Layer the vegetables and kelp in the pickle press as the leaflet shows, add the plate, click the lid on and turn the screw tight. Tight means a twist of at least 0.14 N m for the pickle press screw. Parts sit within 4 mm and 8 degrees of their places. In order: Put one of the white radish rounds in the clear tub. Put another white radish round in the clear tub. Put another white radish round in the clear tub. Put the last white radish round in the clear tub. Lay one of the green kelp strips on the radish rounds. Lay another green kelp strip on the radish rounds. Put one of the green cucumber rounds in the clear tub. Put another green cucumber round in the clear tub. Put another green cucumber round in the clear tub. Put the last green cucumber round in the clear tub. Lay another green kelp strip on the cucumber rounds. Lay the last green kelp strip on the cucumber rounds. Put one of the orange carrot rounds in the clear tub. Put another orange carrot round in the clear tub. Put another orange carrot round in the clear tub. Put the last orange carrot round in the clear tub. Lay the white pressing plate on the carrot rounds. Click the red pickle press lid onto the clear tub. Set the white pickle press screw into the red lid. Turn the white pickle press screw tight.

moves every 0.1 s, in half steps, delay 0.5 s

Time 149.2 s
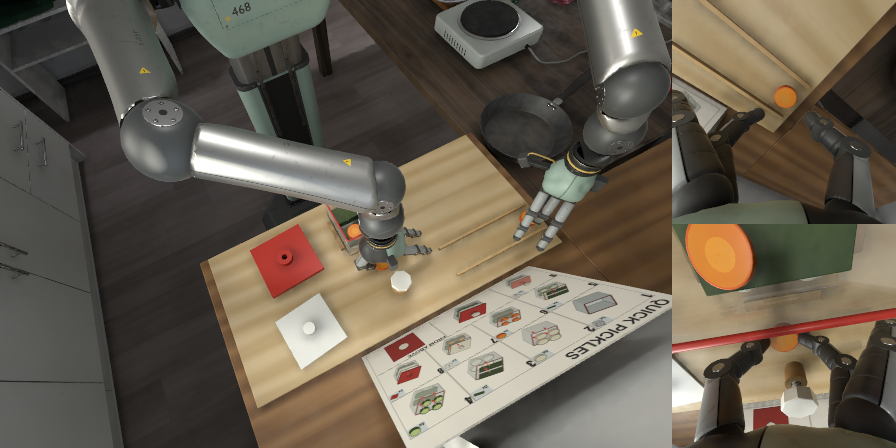C564 R504680312503600501593496537031t500475645i523598633m500524647r477598633e436576319 L593671338498600497551504586045t500533645i523398629m500470647r477397629e578565406

R483434563506552472500i500499501e414496473
R480468571503556468500e421524479
R482504571501556468500e441540487
R487538561498548472500r500501499
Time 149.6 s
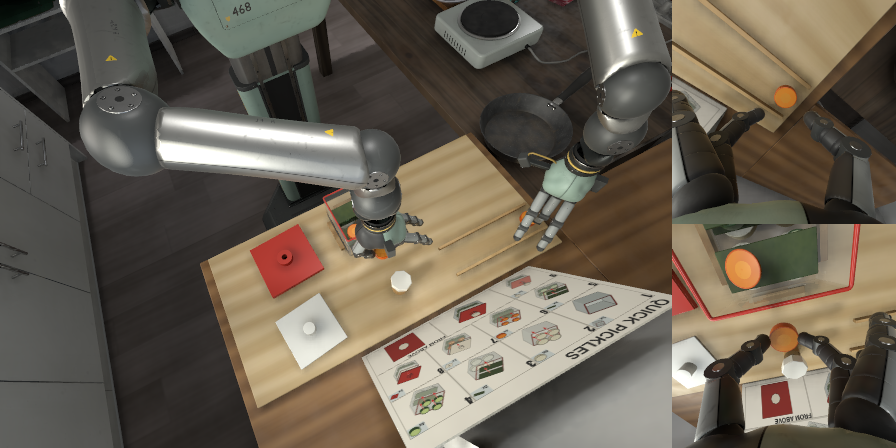C564 R504662316509600501596491527030t500475645i523592637m500524647r477593637e427567315 L593671338498600497551504586045t500533645i523398629m500470647r477397629e578565406

R490556547498536478500
R494550528499520488500
R495534514499510494500r500499501
R498514504
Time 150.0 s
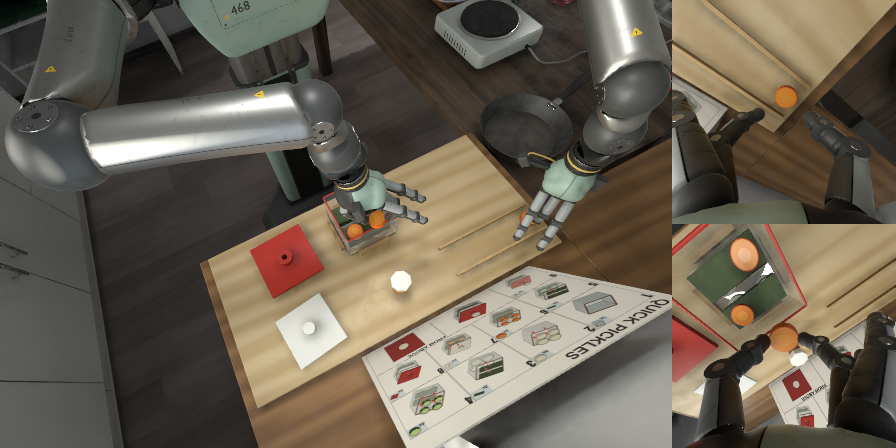C564 R501654330532595495594468488030t500475645i523592638m500524647r477592638e411570311 L592670338498600497551504586045t500533645i523398629m500470647r477397629e578565406

R496506504
Rr500501499
hold
hold
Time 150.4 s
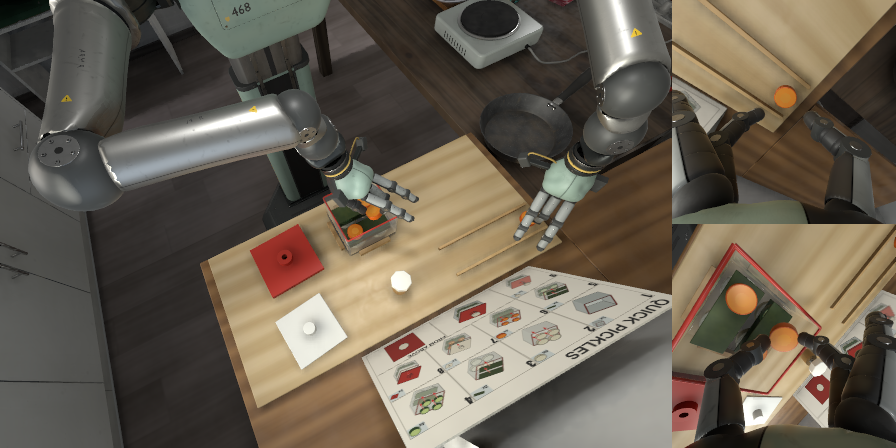C564 R500664336540591487586458472030t500475645i523591638m500524647r477592637e409580311 L593671338498600497551504586045t500533645i523398629m500470647r477397629e578565406

R502504500r500499500 L496508504
R504510500502498500500 L494522503
R504518500 L496540504
R502522500 L496552502
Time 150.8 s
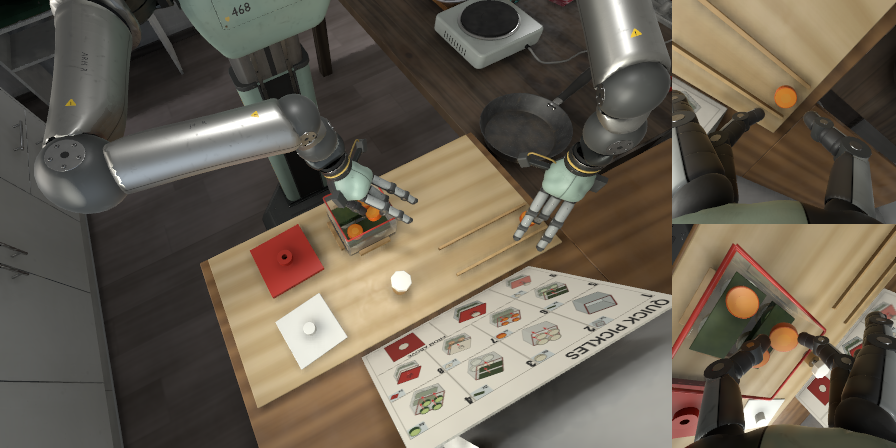C564 R500665336540591486586457472030t500475645i523591638m500524647r477592638e409580311 L593671338498600497551504586045t500533645i523398629m500470647r477397629e578565406

R500518502 L496546502
R498512502t500504499m500495499 L498530502
Rt500501500m500498500 L498512502
Rt500499500m500501500
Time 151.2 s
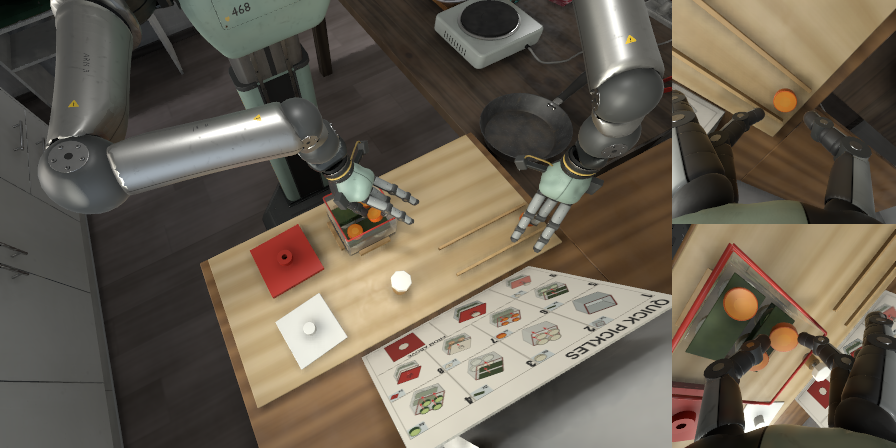C564 R501668336540591488586458472030t500475645i523591638m500524647r477591638e409582311 L592676338498600497551504586045t500533645i523398629m500470647r477397629e578568405

hold
Rt500499500m500501500
Rt500499500
Rt500497500m500503500
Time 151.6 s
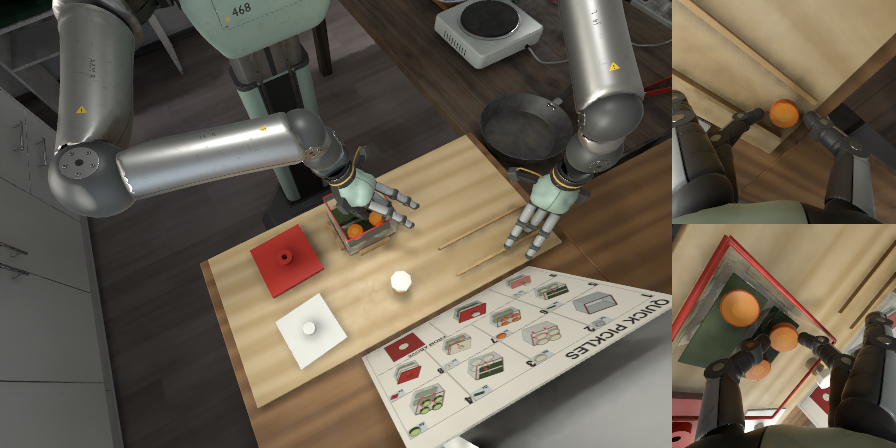C564 R501671336540591488586458472031t500475645i523591638m500524647r477591638e409584312 L592683338498600497551503586045t500533645i523398629m500470647r477397629e577573404

hold
Rm500502500
Rt500498500
hold
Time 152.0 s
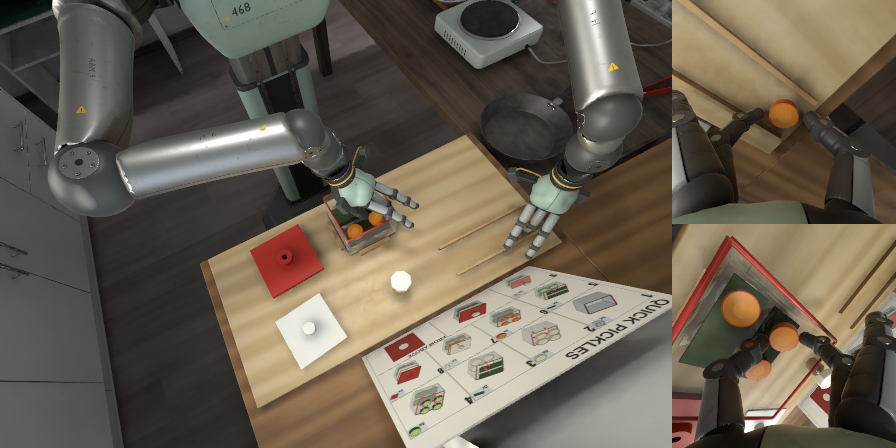C564 R501671336540591488586458472034t500473646i523591638m500525647r477591638e409584312 L592683338498600497551504586045t500533645i523398629m500470647r477397629e577573404

Rt500498500
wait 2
R498482502 Lt500496500m500504500
R496464500t500498500e500472496 Lt500493500m500508500
R491438489500496502500t500500499i500505497r500505497 Lt500490500m500511500
R484424477500490504500i500508494m500499499r500508495 Lt500493500m500506500
R470436455501480508500t500502500i500509493r500509494 Lt500495500m500502500
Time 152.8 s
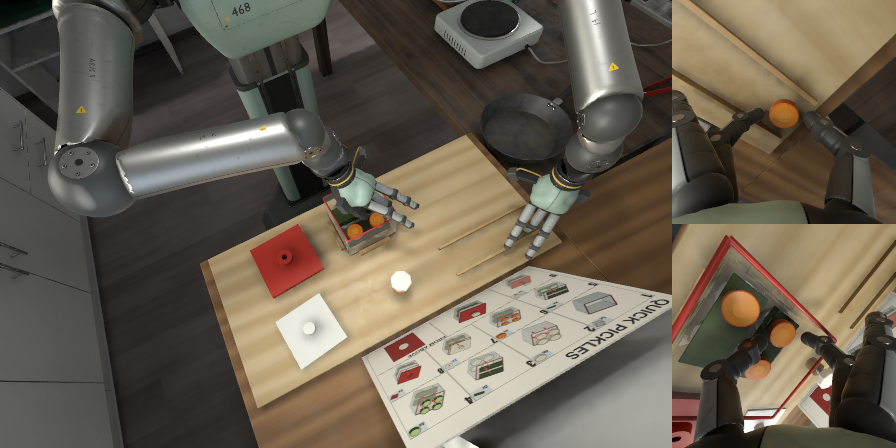C564 R501671336540591488586458472038t500471645i523591638m500528647r477591638e409584312 L592683338498600497551504586045t500533645i523398629m500470647r477397629e577573404

R459462436503474512500r500506495 L496496502t500498499m500506498r500501502
R454480424503470514500i500504496r500504497 L492482501500502500500t500498499i500503503m500507498r500504504
R451494420503466516500r500503497e466474497 L488464501498504500500t500497499i500504504m500509498r500506505
R451498420501466516500i500502498 L472438502496510500500t500496499i500505504m500507498
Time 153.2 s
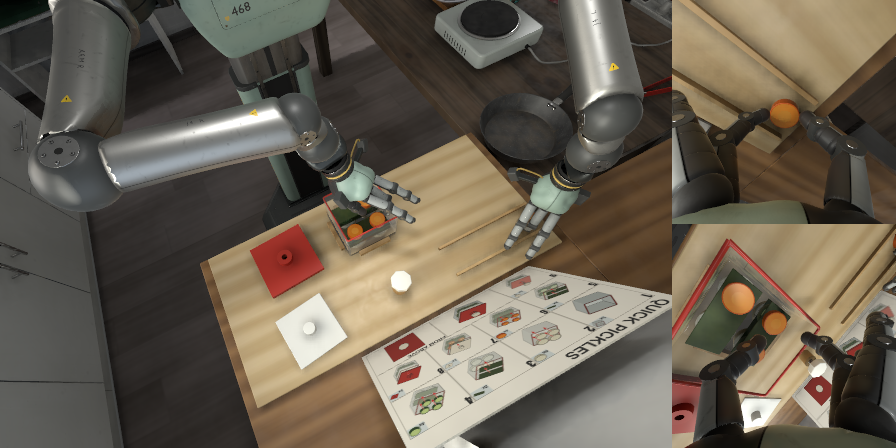C564 R499659334540591489588459475039t500470645i523595636m500527647r477595635e407576310 L592683338498600497551504586032t500526645i523398629m500476647r477397629e577573404

R452498424499466514500i500504496 L453420506496518502500i500504503r500503502
R450498424499466514500i500504496 L439410507496524504500
R450498422497466516500 L429412506494526505500e506450523
R452498422495468516500i500504496 L421424505494530505500
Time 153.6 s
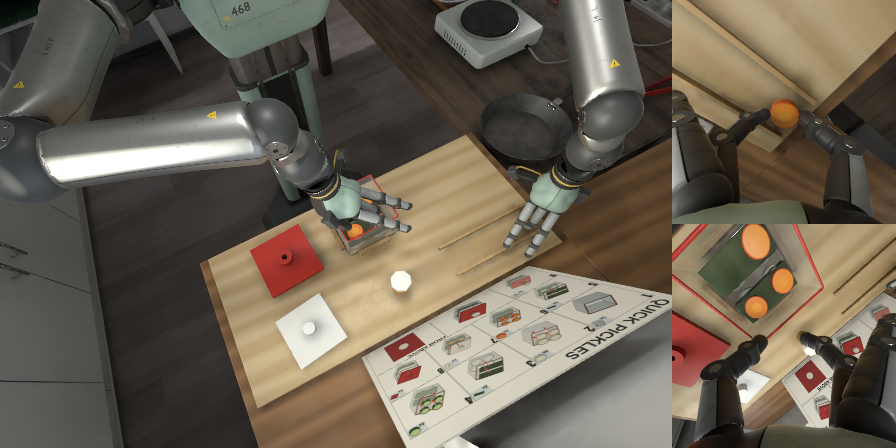C564 R490654318531595499595469495037t500472645i523600632m500527646r477601631e397569310 L591680338498600497553504585031t500526645i523400631m500477647r477401632e578570405

R452500424495468514500i500504496e522476502 L415436505495532508500
R452504424495466514500i500504496 L409458504495534508500
R454514424493466513500 L405480504493534509500
R459540434493472511500 L405494506495536510500
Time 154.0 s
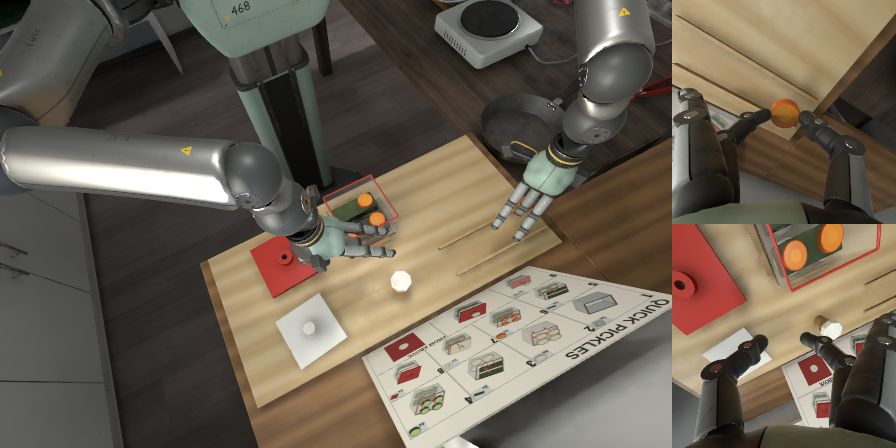C564 R479654301520598505596480521037t500472645i523599632m500527646r477603629e395565310 L579662339495600493565509575031t500526645i523407637m500478647r477408638e581559413

R468558449493478509500 L405498506495536510500
R478556470496486506500i500504496 L405498504495536510500e488496477
R489538489496494502500 L405498504497536512500
R496518500 L405498506497534512500
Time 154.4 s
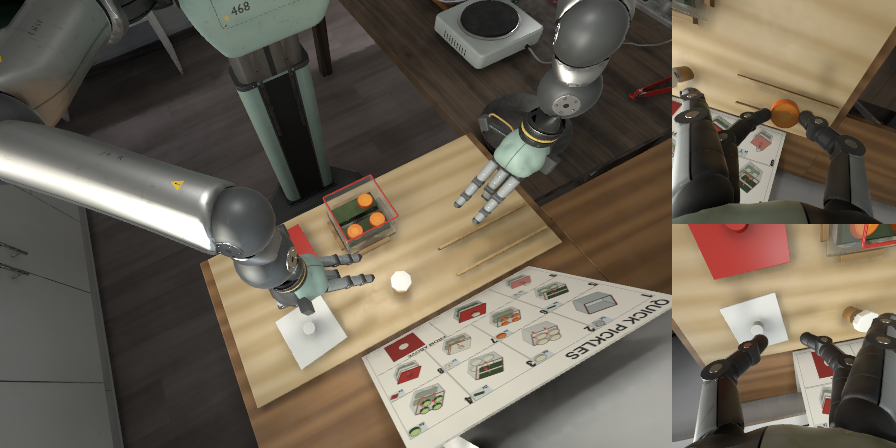C564 R469655284508600505589491544037t500472645i523599633m500527646r477603629e399561310 L559653339487599490581516556031t500526645i523408638m500478647r477408638e581555415

R498506502i500504496 L405498506497534512500
R500500502500500500500 L407498504497536512500
L407500504499536510500
L405498502499536510500e466502447
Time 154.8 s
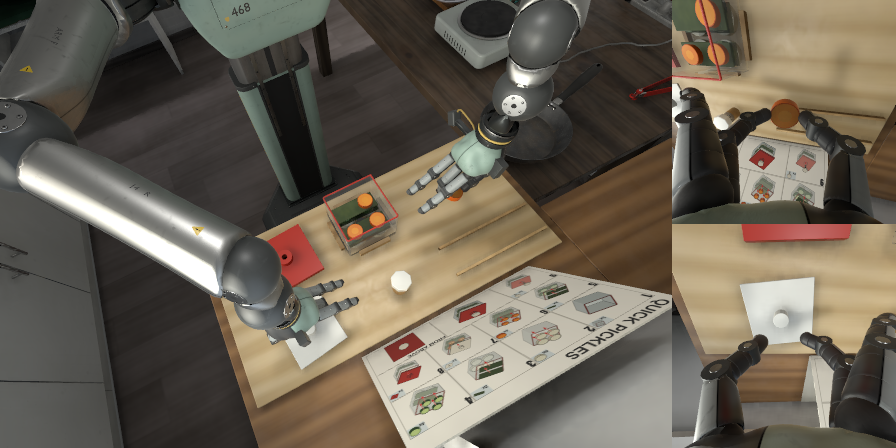C564 R464667276503600503584496555037t500472645i523598633m500527646r477603629e403566310 L538653340478597492592523531031t500526645i523408638m500478647r477408638e579554411

Ri500504496 L404500502501534512500e464502447
L405506504501534512500e458510444
L409516504501534510500e453516442
L419538503501530510500
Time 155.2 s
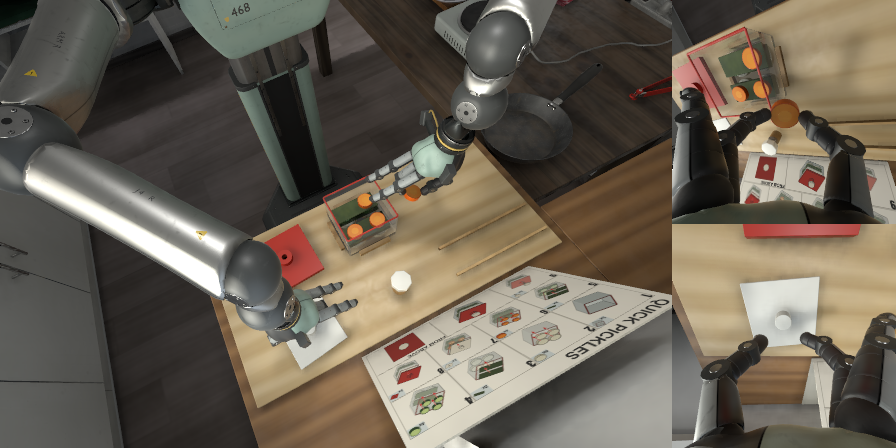C564 R464668276503600502584496555037t500472645i523598633m500527646r477603629e403566310 L518653340469595498595531506031t500526645i523408638m500478647r477408638e575556403

Ri500504496 L435558505501524508500
L462554503502514504500
L484538503500506502500
L496518502
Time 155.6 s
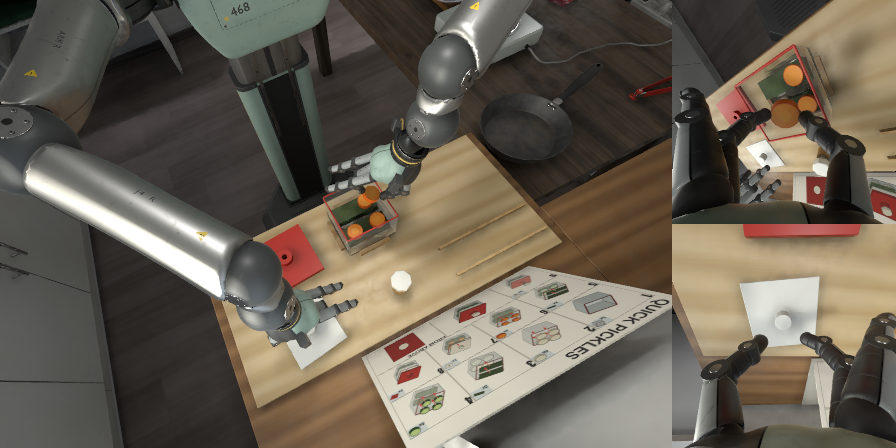C564 R464668276503600502584496555037t500472645i523598633m500527646r477603629e403566310 L497654341462592508590539481031t500526645i523408638m500478647r477408638e566557391

Ri500504496 L500506504
hold
hold
hold
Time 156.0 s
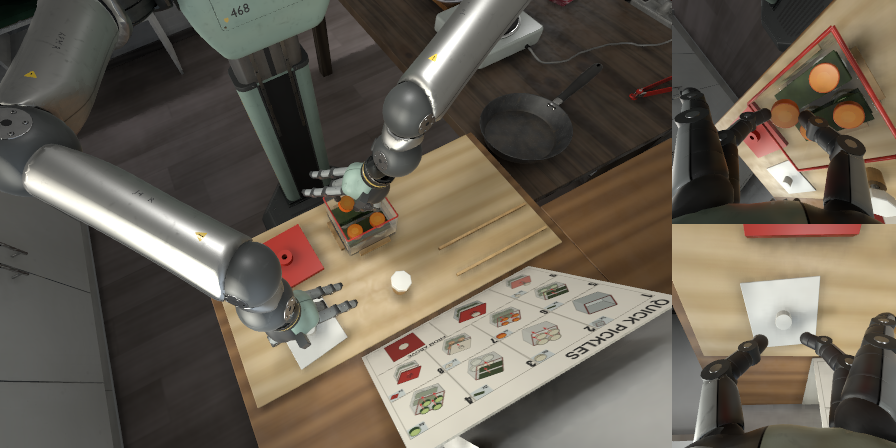C564 R464668276503600502584496555037t500472645i523597634m500527646r477603629e403566310 L487665341460591514586542471031t500526645i523408638m500478647r477408638e559564383

Ri500504497
R500498504
R501498506 L504498502
Ri500504496
hold
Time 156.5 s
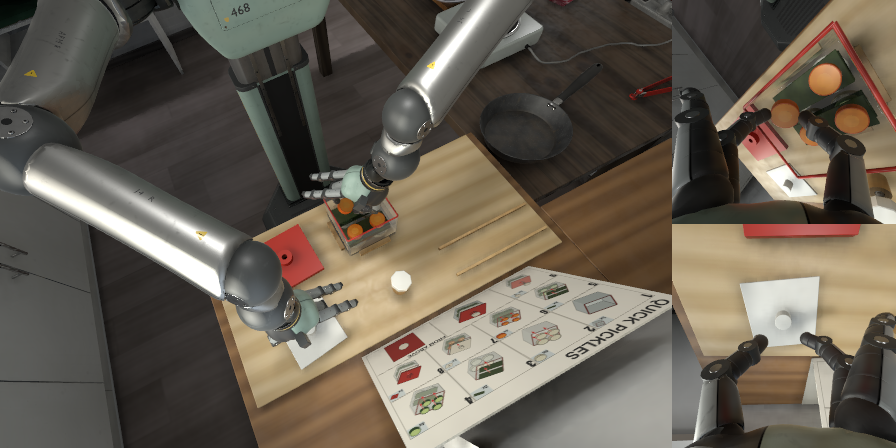C564 R464668276503600502584496555037t500472645i523597634m500527646r477603629e403566310 L487666341460591514586542471031t500526645i523408638m500478647r477408638e559565383

Ri500504497
Ri500502498
R500500502i500504496
R500508504i500502498 L496502504
R500522506 L492506505
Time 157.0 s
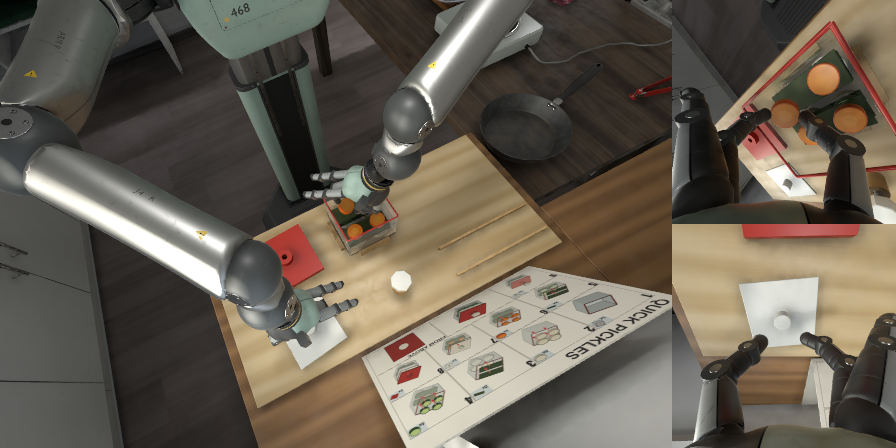C564 R464668276503600502584496555037t500472645i523600632m500527646r477603629e403566310 L488666341460591514586542471031t500526645i523408638m500478647r477408638e559565384

R498542504498498500500 L492514505
R498554502e520528500 L494520503
R500546502500500500500 L496518502
R500530504 L500514502t500496499i500497498m500504499r500497497
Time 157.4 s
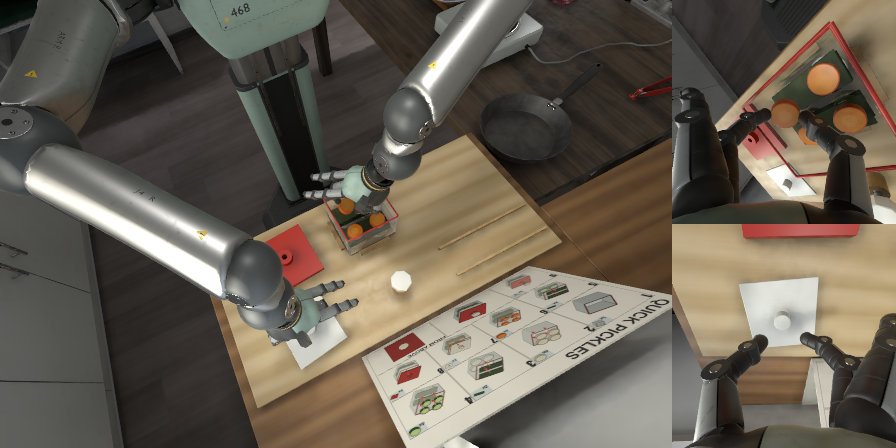C564 R464668276503600502584496555037t500472645i523602630m500527646r477603629e403567310 L488666341460591514586542471031t500526645i523408638m500478647r477408638e559565383

R500514504 Lt500499500i500499499m500501500r500499499
Lt500501500i500499500m500499500r500499500
hold
Lt500501500i500501501
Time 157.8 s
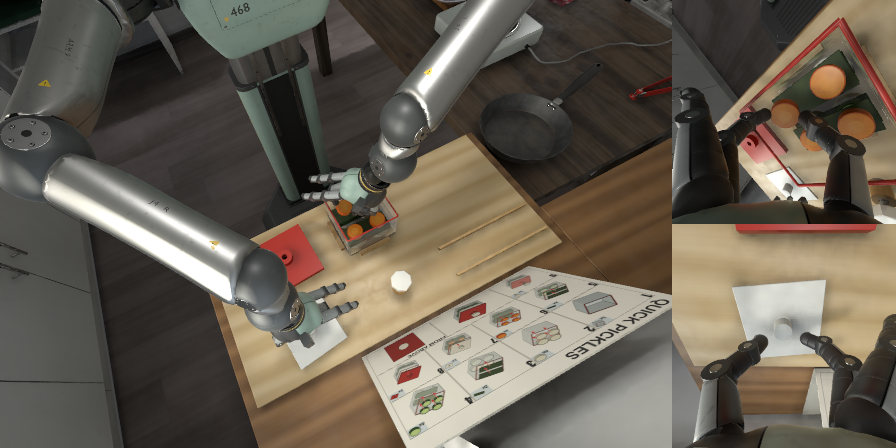C564 R464677276503600502583497555037t500472645i523603629m500527646r477603629e406572310 L486670341460591514586542471031t500526645i523408638m500478647r477408638e558567382

Lt500502500i500501501m500499500r500499499
Lt500503500m500498500r500501501
Lr500502502
Lt500501500i500496497m500498500r500495497
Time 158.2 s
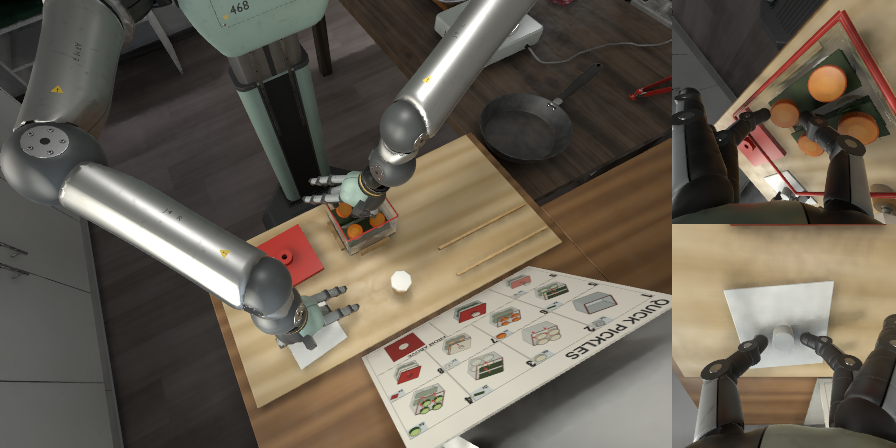C564 R464681277503600502583496555037t500472645i523603629m500527646r477603629e406573310 L486671342460591514586542471033t500527645i523406637m500476647r477410639e558568382

Lt500499500i500494495r500492494
Li500492493r500493495
Li500493494r500495496
Li500492493r500495496
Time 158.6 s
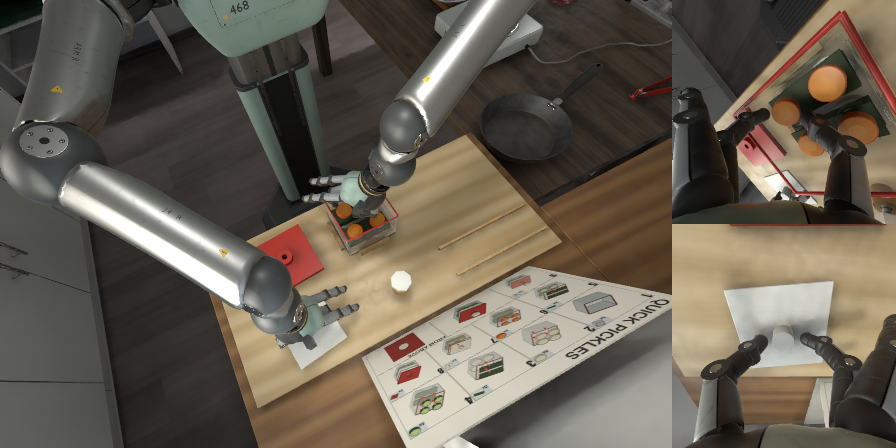C564 R464680276503600502583496555037t500472645i523603629m500527646r477603629e406573310 L486671342460591514586542471036t500529645i523408638m500475647r477408638e558568382

Li500494495r500495496
hold
Rt500502500m500498500 Li500496497
Rt500506500m500495500 Li500498498
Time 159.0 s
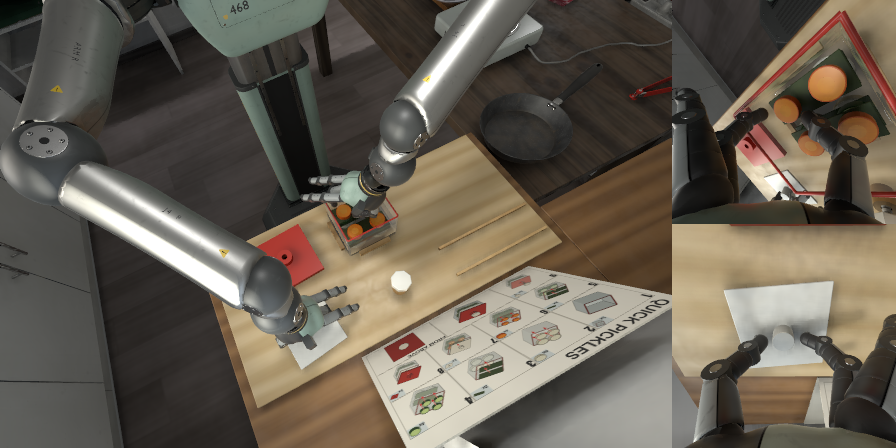C564 R464680276503600502583496555037t500472645i523603629m500527646r477603629e406573310 L486671342460591514586542471038t500529645i523405635m500474647r477403634e558568382

Rt500509500m500492500
Rt500511500m500490500 Li500498498
Rt500502499i500499501m500498499
Rt500505498i500497503m500493498r500497503
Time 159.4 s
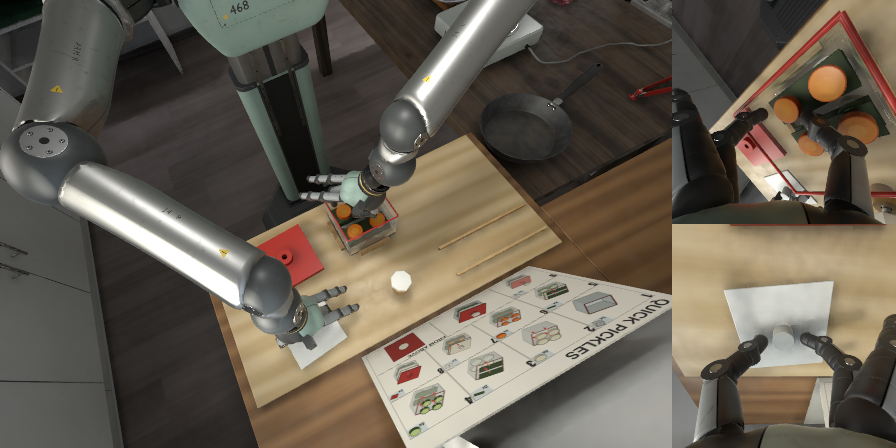C564 R464680276503600502583496555037t500472645i523603629m500527646r477603629e406573310 L486671342460591514586542471037t500529645i523399631m500474647r477398630e558568382

Rt500507497i500494505m500488496r500494505
Rt500509497i500494505m500487496
Ri500494505r500494505 L500496504
Rt500509497i500494505m500488496r500494505 L500486504
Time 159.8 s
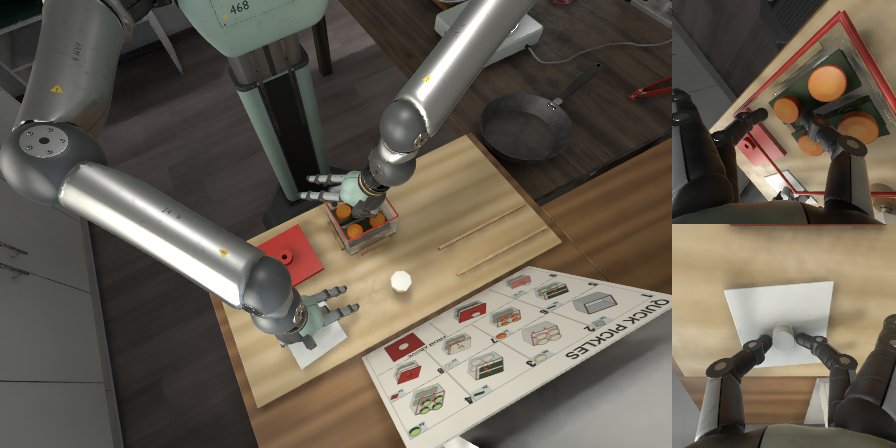C564 R464680276503600502583496555022t500479645i523603629m500520647r477603629e406573310 L486671342460591514586542471037t500529645i523399631m500473647r477398629e558568382

R500494504i500494505r500493505 L502470504
R501482506i500493505r500493505 L509444507
R503466512 L519424512498502496500
R512442529500502500500r500494504 L536418521497502492500
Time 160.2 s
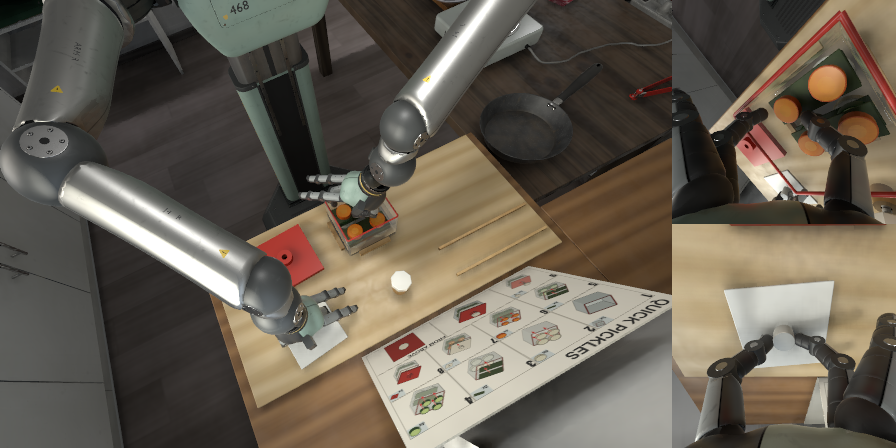C564 R464681276503600502583496555021t500480645i523597633m500518646r477597633e406573310 L486671342460591514586542471037t500529645i523399631m500473647r477397629e558568382

R518422548i500498501 L556426531495500488500e525434540
R525416560500504502500e498456502 L571446538495500484500e530444547
R530420571500504502500i500497501r500499500e506456502 L583466543496500482500e532458551
R538432579500504500500i500497502e516454505 L589484544494500481500e530468551
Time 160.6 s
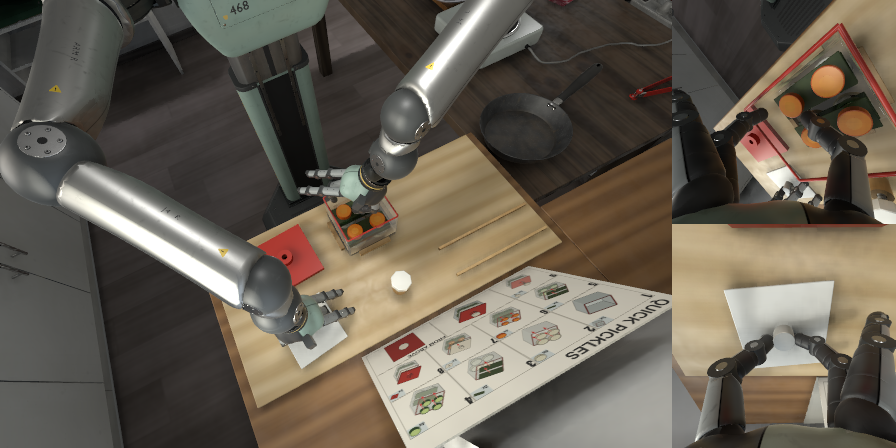C564 R464678277503600502583496555020t500480645i523591639m500518646r477590639e405571310 L487663342460591513586542470037t500529645i523399631m500473647r477397629e561561385

R541450586500504500500i500496502r500499500e527456508 L589496544494500479500
R541472592502506502500i500495502r500497501 L587500543494500479500
R542488596502506500500i500498501r500496502 L587500543494500479500
R544496598500504500500i500497501r500496502e551484510 L585498543494500479500
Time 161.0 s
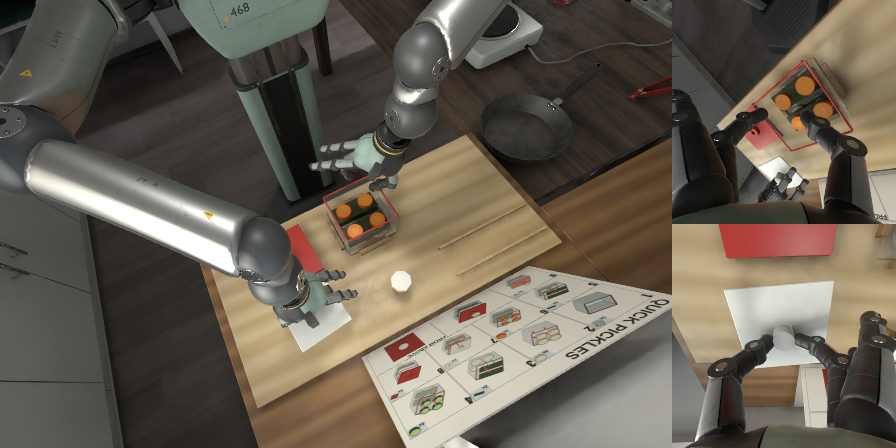C564 R469662287503600501585497553020t500480645i523587641m500518646r477585642e403562310 L500649349470595510590532469037t500529645i523399631m500473647r477397629e568549396

R542498596500504500500i500496502r500496502e557482513 L581498541494500479500
R542498596502506500500e557496513 L569500536495500484500
R538500594502506500500e555506513 L552500528497500488500
R533500581500504500500 L529504516499500492500
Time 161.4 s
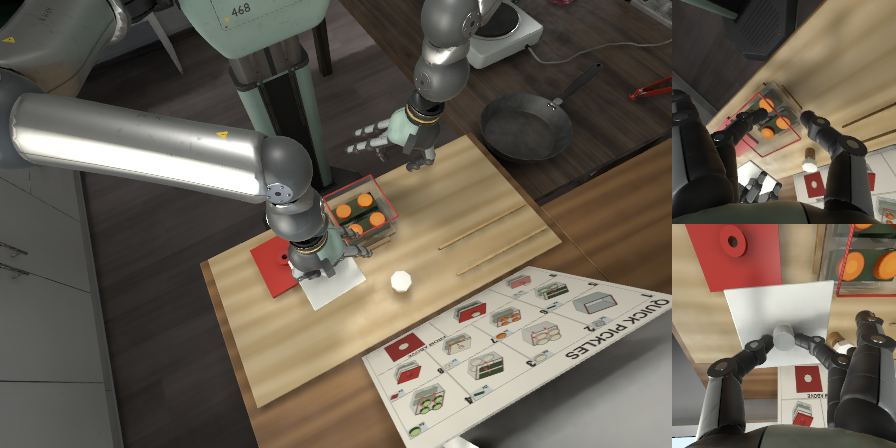C564 R478654306503600501587497550020t500480645i523582643m500518646r477583643e409556312 L520648358484599505593516468037t500529645i523399631m500473647r477397629e576545409

R525500562 L510506505
R515502537502502498500 L500504500500500498500
R505506514
R500504506 L496500502
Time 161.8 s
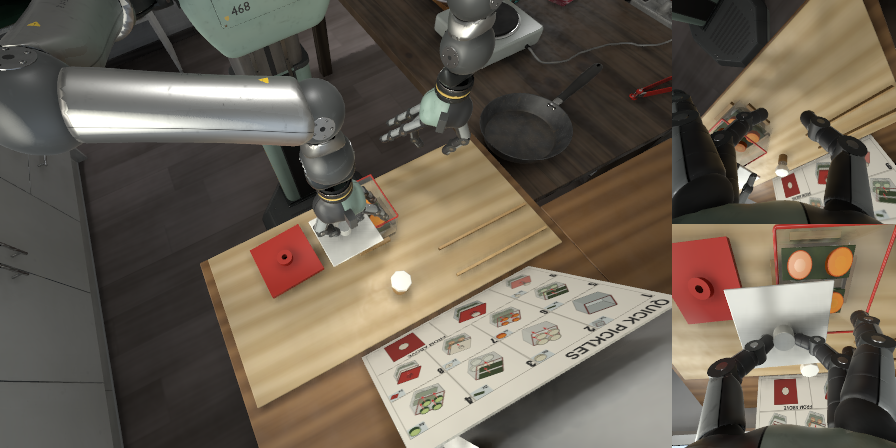C564 R488653327503600501589497546020t500480645i523579645m500518646r477579645e421554314 L537648366497600501595503467037t500529645i523399631m500473647r477397629e580544419

hold
R498498502
hold
hold
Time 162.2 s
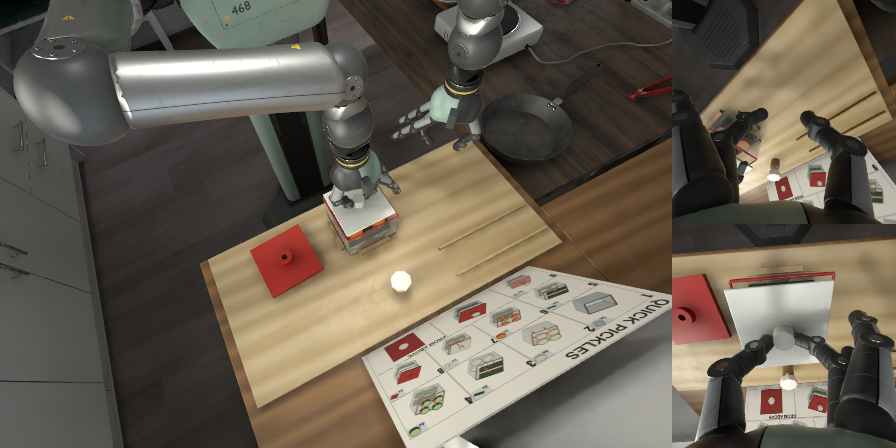C564 R493654338503600502589497545020t500480645i523578645m500518646r477579645e427556316 L541649367499600500595501467037t500529645i523399631m500473647r477397629e580544420

hold
hold
hold
R494498500 L494496500
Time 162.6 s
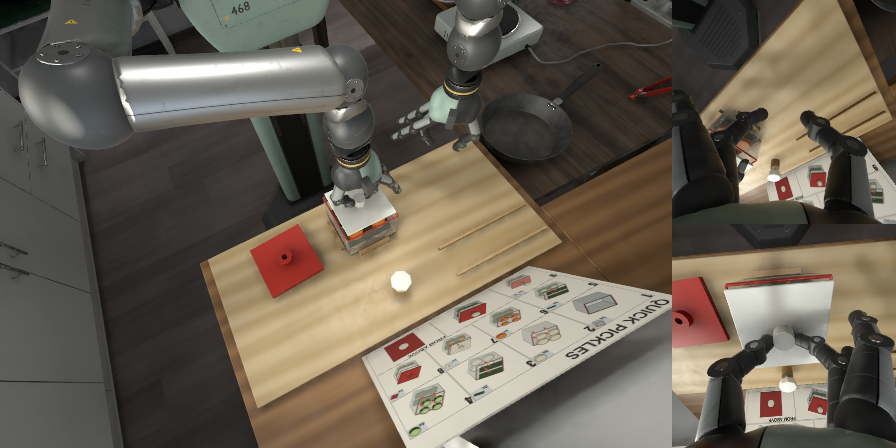C564 R494655339503600502589496545020t500480645i523578645m500518646r477579645e427556316 L540649367500600500595501467037t500529645i523399631m500473647r477397629e581544420

hold
hold
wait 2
R498500502
R498502502500500498500
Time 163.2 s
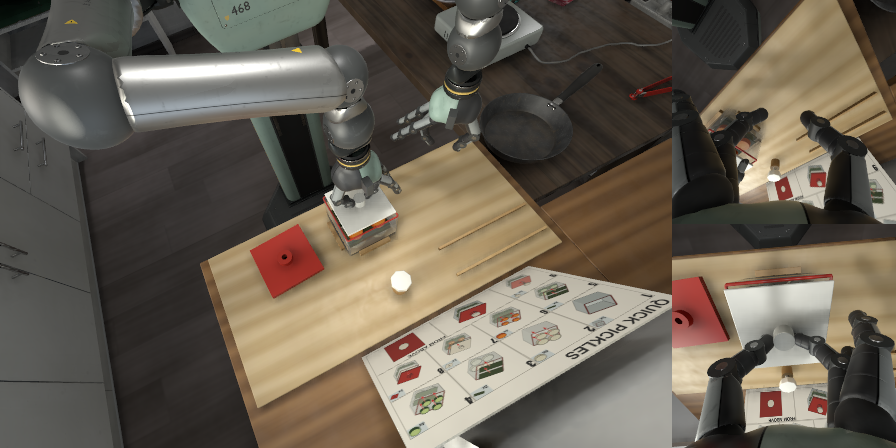C564 R493655338503600502589496545020t500480645i523578645m500518646r477579645e427556316 L540649367499600500595501467037t500529645i523399631m500473647r477397629e580544419

R498506502
R496508500
R496508500
R498508502
R498510502
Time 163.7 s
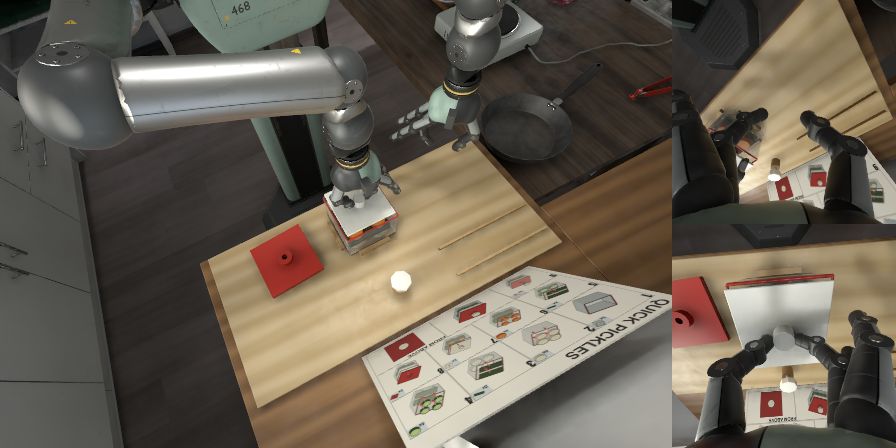C564 R493655339504600502589496545020t500480645i523578645m500518646r477579645e426556316 L540649367499600500595501467037t500529645i523399631m500473647r477397629e580544419

R498510502
R498508502
R498508502
R496508502
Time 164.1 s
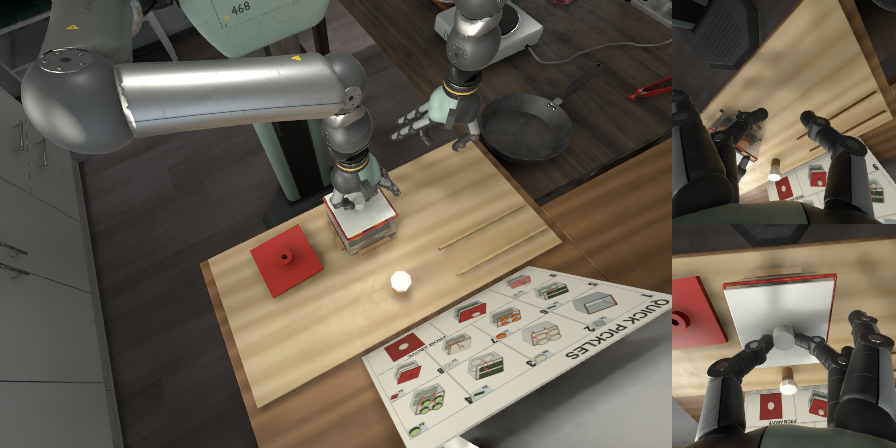C564 R493657338504600502589496545020t500480645i523578645m500518646r477579645e427558316 L540649367500600500595501467037t500529645i523399631m500473647r477397629e580544419

R496508502
R498508502
R498508502
R498508502
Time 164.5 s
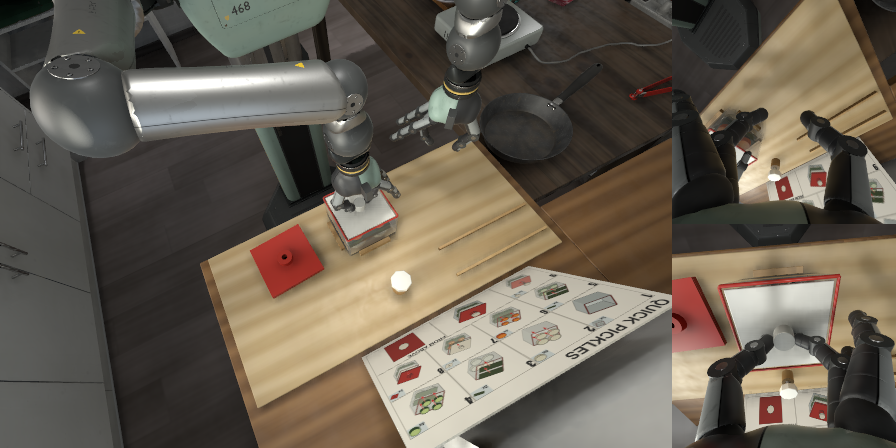C564 R493660338504600502589496545020t500480645i523578645m500518646r477579645e427559316 L540649367499600500595501467037t500529645i523399631m500473647r477397629e580544419

R498510502
R498510500
R496508500
R496508502
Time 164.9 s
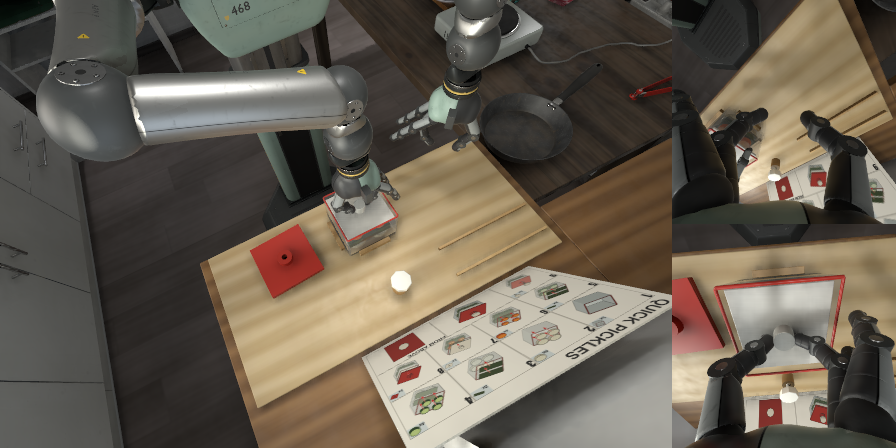C564 R493662339504600502589496545020t500480645i523578645m500518646r477579645e427561316 L540649367499600500595501467037t500529645i523399631m500473647r477397629e580544419

R496508502
R498508502
R498508502
R498508502
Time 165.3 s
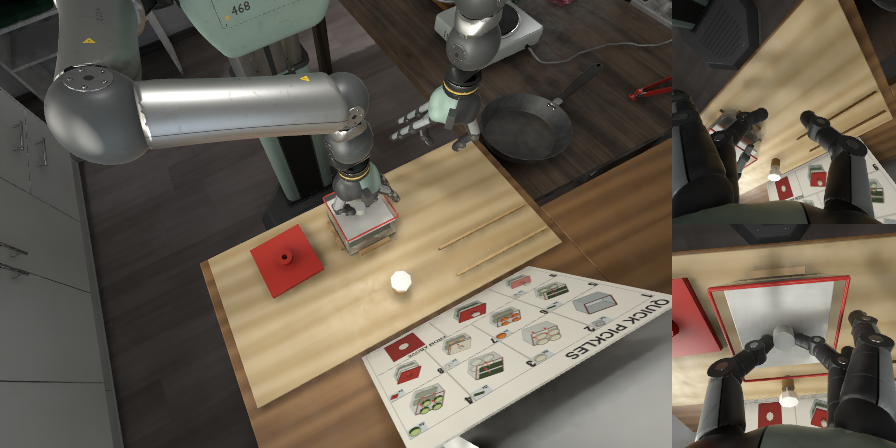C564 R493664338504600502589496545020t500480645i523578645m500518646r477579645e428562316 L540649367499600500595501467037t500529645i523399631m500473647r477397629e580544419

R498508502
R498506502
R498504500
hold
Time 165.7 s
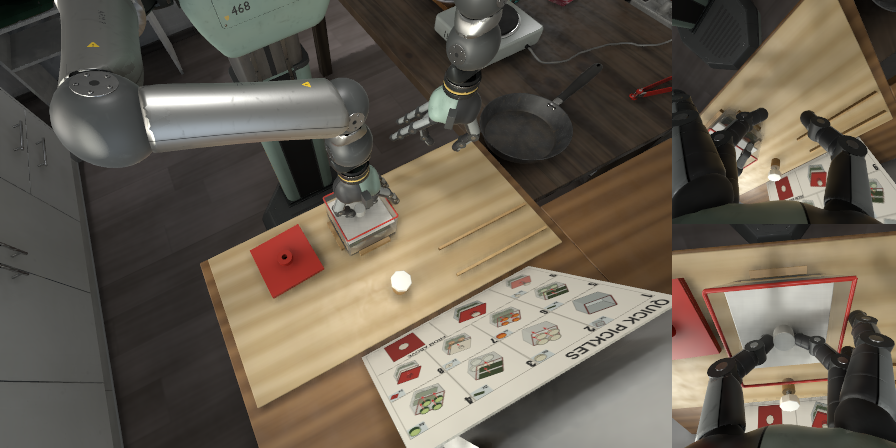C564 R493667339504600502589496545020t500480645i523578645m500518646r477579645e428564316 L540649367499600500595501467037t500529645i523399631m500473647r477397629e580544419

R498502500
R498498500
hold
hold
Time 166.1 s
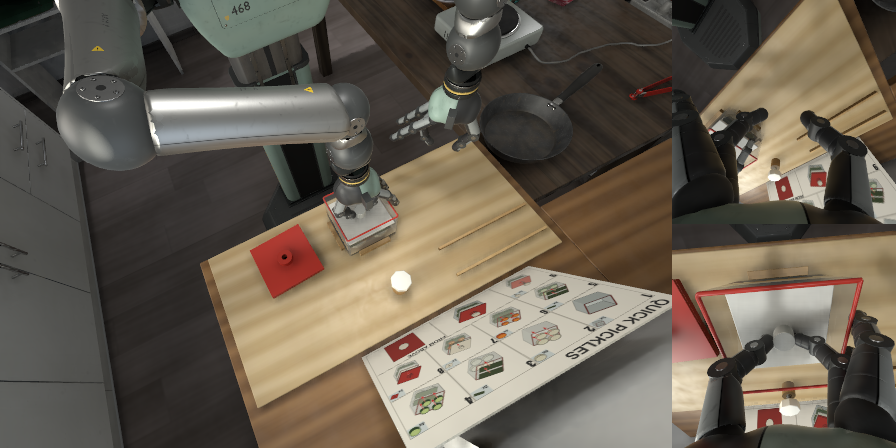C564 R493668339504600502589496545020t500480644i523578645m500518646r477579645e428565316 L540649367500600500595501467037t500529645i523399631m500473647r477397629e580544419

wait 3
Rt500505498m500492497
Rt500501500m500498500
Rt500499500m500501500
hold
Rt500499500m500501500
